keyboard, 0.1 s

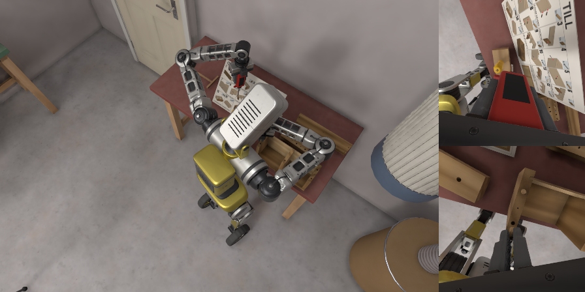R 199 1372 699, 0 100 0, 99 0 -16, 6. L 83 1180 940, -2 100 0, 94 2 35, 42. Base. Camera 1580, -2 90 43, 100 2 0

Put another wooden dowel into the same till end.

R> f4 s1 x6 L> x10
